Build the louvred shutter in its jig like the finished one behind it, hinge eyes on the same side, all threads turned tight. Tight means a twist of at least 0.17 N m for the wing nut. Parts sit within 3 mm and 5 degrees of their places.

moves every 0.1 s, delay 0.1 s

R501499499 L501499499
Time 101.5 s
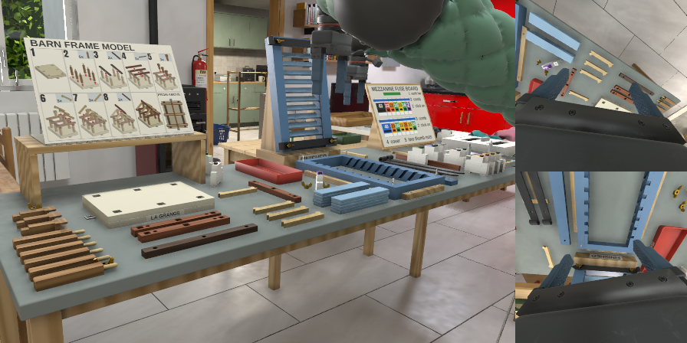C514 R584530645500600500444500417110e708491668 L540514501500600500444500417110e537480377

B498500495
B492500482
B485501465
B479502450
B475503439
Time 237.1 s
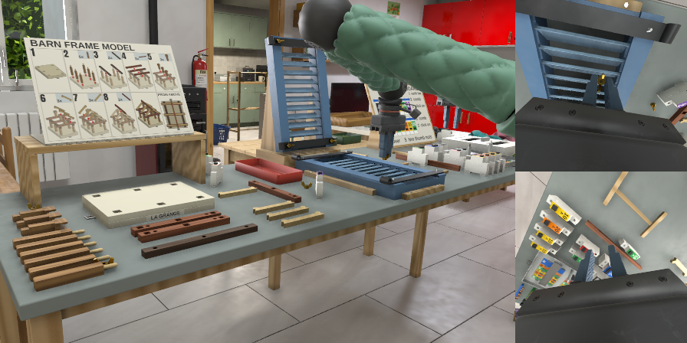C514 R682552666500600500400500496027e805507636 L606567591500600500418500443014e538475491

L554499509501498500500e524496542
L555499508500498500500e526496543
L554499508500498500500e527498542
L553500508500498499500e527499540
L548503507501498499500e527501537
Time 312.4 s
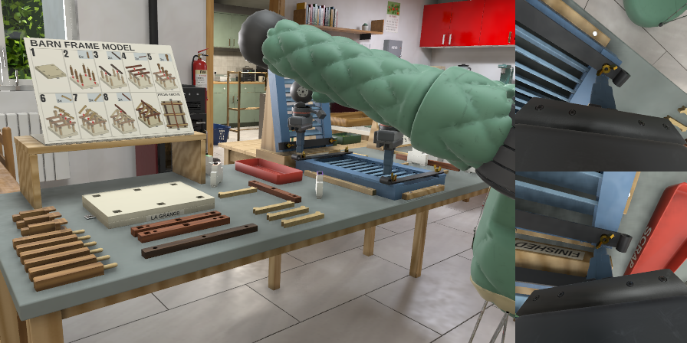C514 R541575644500600500455500411000e668512623 L599575567500600500450500413000e508485488

R516497477501498500500 L520498481500491500500
R505497472500498500500 L510498473501491500500
R489498474500498500500 L494498473501491500500e490495489
R479499482500498500500 L482499478500491500500e486497485
R475499496500498499500 L475499492499490500500e486502487
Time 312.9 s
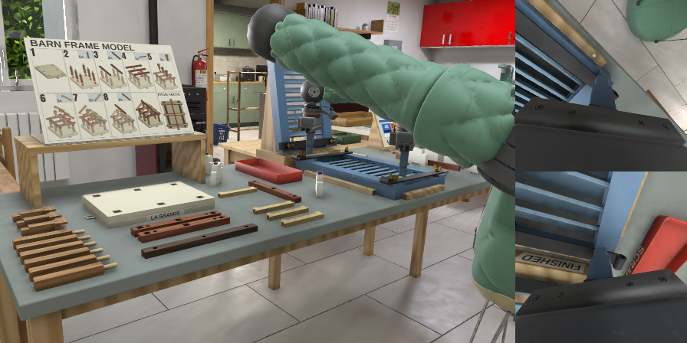C514 R544574634500600501458500409000e669512623 L604574558500600500465500406000e507480484

R478498508500498500500 L476499504499491500500e489506492
R487495510 L485495508500494500500
R498491504500500500521 L497491504500498500521
R506487502500500500500 L506488502
R510486503 L509488504
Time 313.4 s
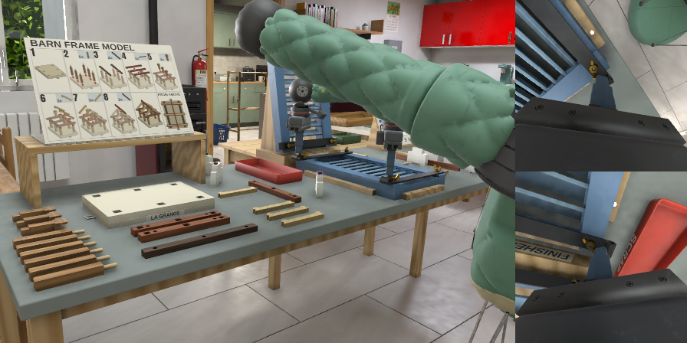C514 R537573636500600500460500408000e663512623 L596573559500600500475500403003e504480481

R512490504 L510491506
R510494504 L510494506
R506497502 L506497503
hold
hold
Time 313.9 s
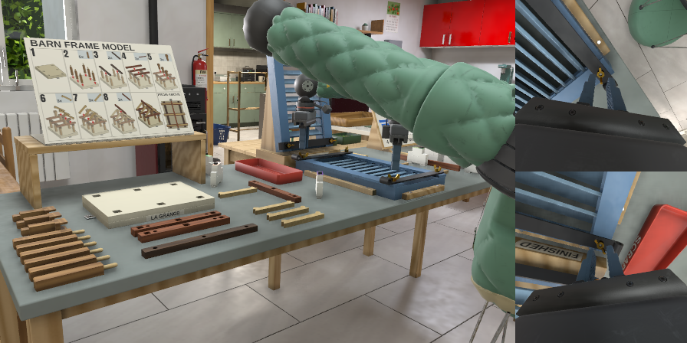C514 R542570638500600500460500408021e667511623 L600570562500600499475499403021e507479484

L500498498
hold
hold
R500498498
R500497498 L501498499
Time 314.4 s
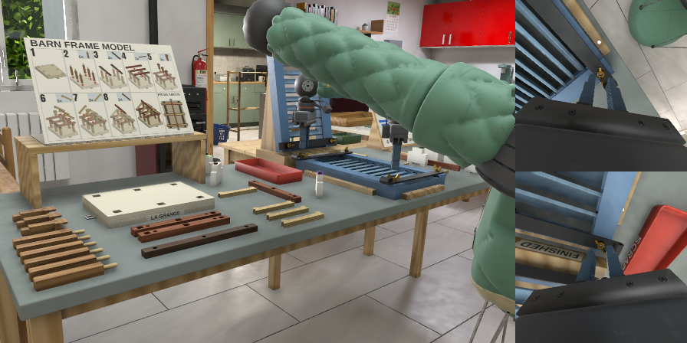C514 R542570638500600500460500408021e667511623 L600570562500600500475500403021e507479484

hold
R500497498
hold
hold
R500503499e493501500 L500504498
R500508499 L500508498
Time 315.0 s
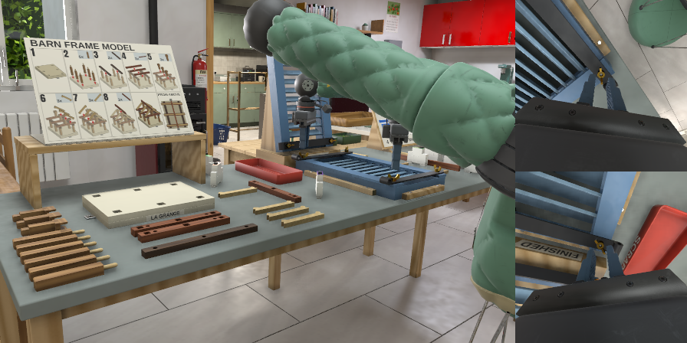C514 R541569638500600500460500408021e667511623 L600570562500600500475500403021e508479484

R500510499 L500510499
R500511499 L499511499501500500500
R501510499 L499510499
R500509499500503500500 L500509498501503500500
R500504499500518500500 L501505498500519500500e498513504
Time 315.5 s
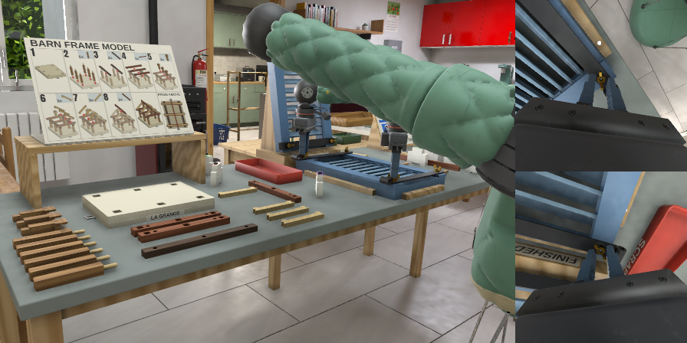C514 R541576638500600500459500409021e667513623 L600576562500600500474500404021e507482485

R500500499500534500500 L500501498500537500500e496518504
R500498499500542500500 L500498499500545500500
R500498498500544500500 L500498499500547500500e494521503
R500499498501543500500 L500499499500547500500
R501499498501543500500e494500500 L500499499500548500500e496519503
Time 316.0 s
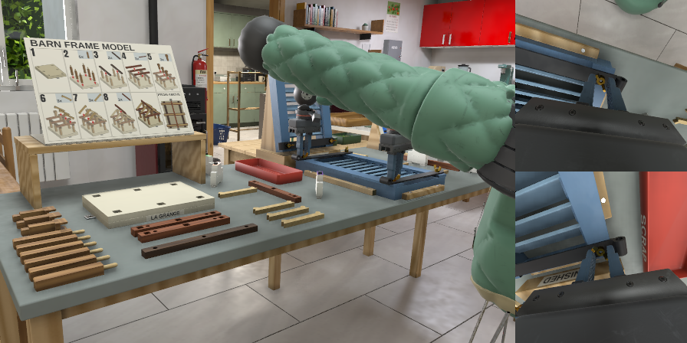C514 R541577638500600500409500458023e667512623 L600577562500600500414500449021e504489486

R501499498500537500500 L500499498500547500500
R500499498500529500500 L501498498501546500500e498515503
R500499498500518500500 L501499498500546500500
L500499498500542500500
L500499498500537500500
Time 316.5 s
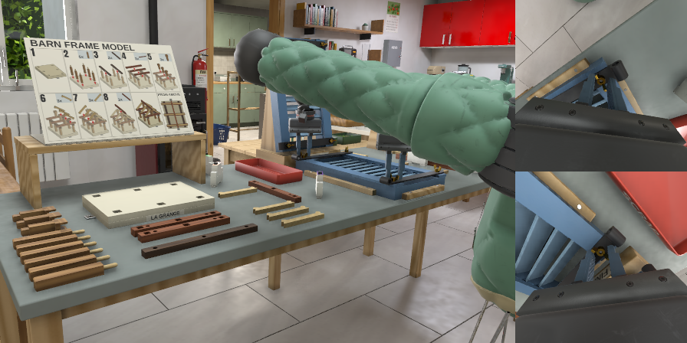C514 R541577639500600500400500498025e667511623 L600577562500600500404500528023e502496486

R500498498500502500500 L500499498500530500500
L500499498500518500500e500507502
L500499499500507500500
hold
hold
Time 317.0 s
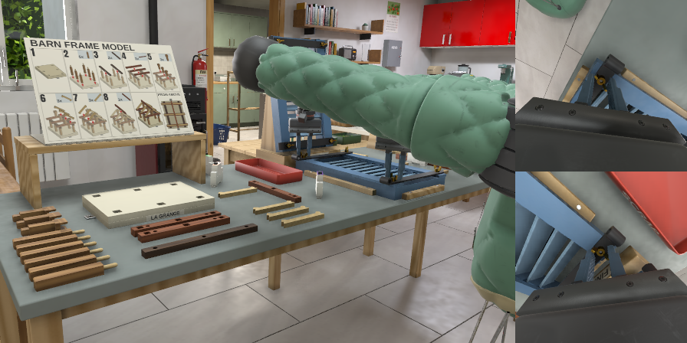C514 R541577639500600501400500499025e667511623 L600577562500600500415500553024e502498486

R501498498500493500510 L501499499500494500510
R501497499500485500500 L501498499500486500500
R501490499500483500500 L501492499500484500500
R501480499500486501500 L500484499500487500500
R507470500500489501500 L499477497501490500500
R516467503500492500535e509491499 L496473495501491500536
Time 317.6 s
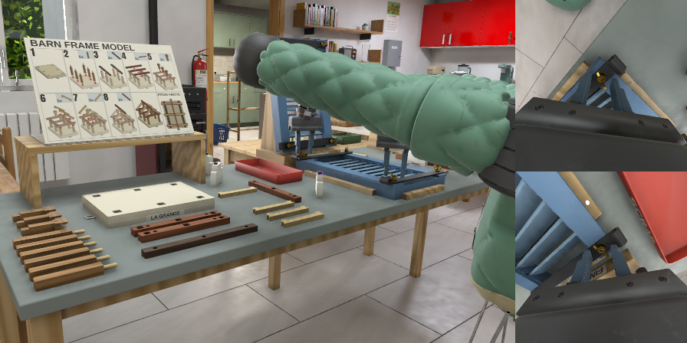C514 R542572639500600500403500475035e669510623 L600573562500600500406501533034e502494485

R529468507500493499500 L487471489500492500500
R538470510500494500500 L477473482500493500500e483488477
R543473511500495500500 L471475477500493500500e479488471
R543472510500495500500 L470476477500492500500e478490469
R544473511500495499500 L469477477500492500500e479492469
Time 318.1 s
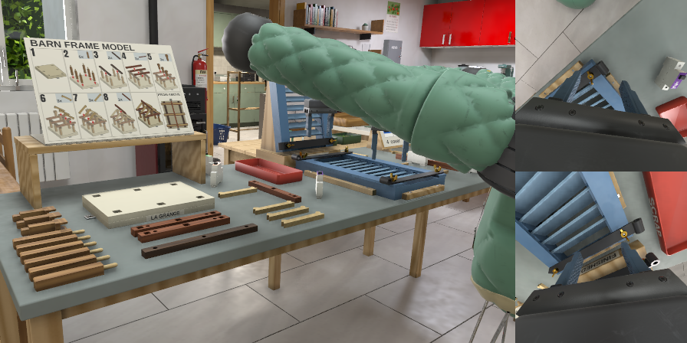C514 R559557644499600501407500464070e687507622 L590560554500600500402500520070e494485471

R543474511500495499500 L470477477499493500500e481493470
R544474511499495499500 L471477478499493500500e481493469
R541474510499495500500 L474479479500494500500
R532480508500496500500 L480484484500495500500
R522485505501497500500 L486489489500496500500
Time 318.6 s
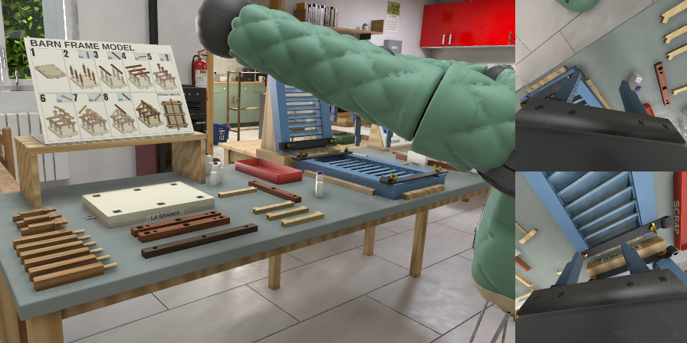C514 R581544651500600500410499456070e704507619 L576549543501600501400501507070e485480455

R511492502 L493494494
hold
hold
hold
hold
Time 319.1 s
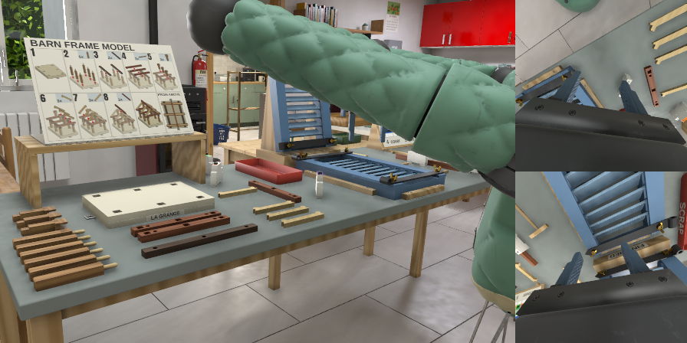C514 R585542652500600500411500454070e706507618 L573547541501600500400501505070e484480452

hold
R500497498
hold
hold
R500498498
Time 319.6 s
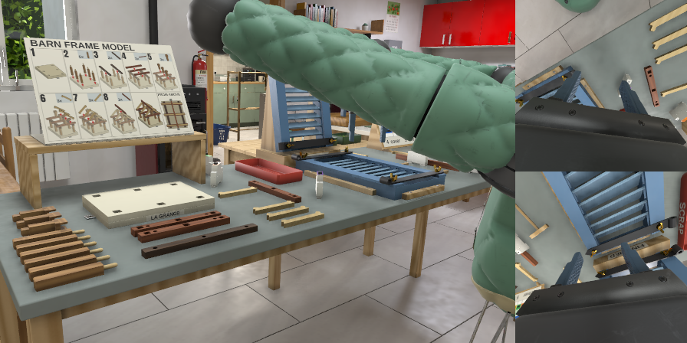C514 R585542652500600500411500454070e706507618 L573547541501600500400501505070e484480452

hold
hold
hold
hold
hold
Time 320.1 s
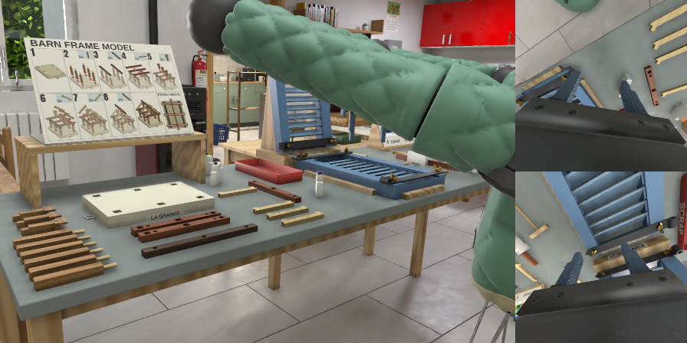C514 R585542652500600500411500454070e706507618 L573547541501600500400501505070e484480452

hold
hold
hold
hold
hold
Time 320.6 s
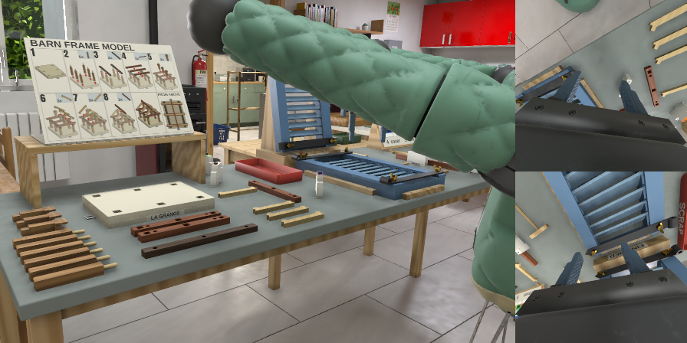C514 R585542652500600500411500454070e706507618 L573547541501600500400501505070e484480452

done
